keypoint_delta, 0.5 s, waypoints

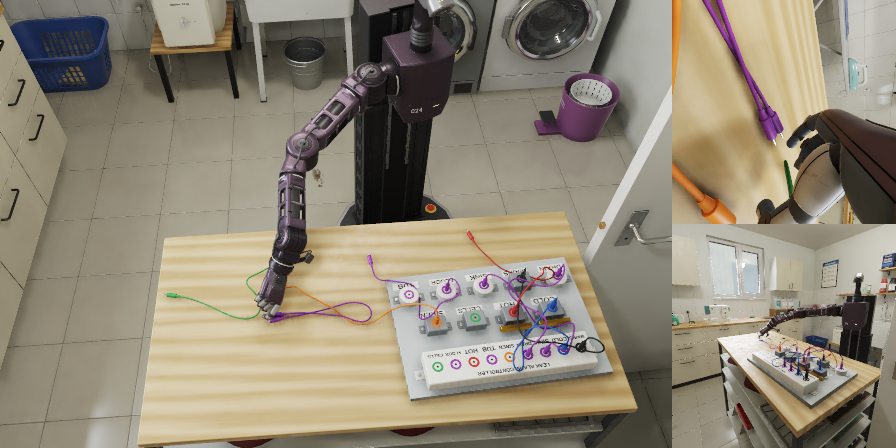R -227 1404 819, -56 83 2, 5 7 -100, 40, tips 13 4 97, 13 75 98, 5 36 63, -8 34 56, -17 33 50. Base. Camera 1427, -2 79 61, 100 3 0

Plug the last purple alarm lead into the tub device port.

R491506489522511505522514515t500500500i501500500m500500500r500500500l500500499
